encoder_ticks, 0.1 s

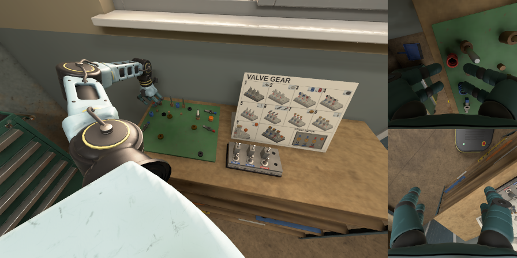R joints -5 135 23 118 -44 80 125, 376 -262 305, 0 0 -100, 0 100 0, 112, tips 19 -66 131, 19 66 131, -19 66 131, -19 -66 131. L joints 76 94 -98 63 -79 71 -94, 308 690 35, 0 0 -100, 47 -88 0, 31, tips 19 24 109, 19 -24 109, -19 -23 109, -19 24 109. Torso joints 688. Base. Head 51 50. Camera 100 61 564, 40 50 -77, 78 -63 0
1987,3586,2304,3386,1550,2964,3471,112,19,-66,131,19,66,131,-19,66,131,-19,-66,131,2913,3116,934,2770,1149,2857,977,31,19,24,109,19,-24,109,-19,-23,109,-19,24,109,688,0,0,2048,2627,2618

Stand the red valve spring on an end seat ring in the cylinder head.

1987,3586,2304,3386,1549,2964,3471,112,19,-66,131,19,66,131,-19,66,131,-19,-66,131,2903,3110,924,2765,1161,2841,974,31,19,23,109,19,-23,109,-19,-22,108,-19,24,109,688,0,0,2048,2627,2618
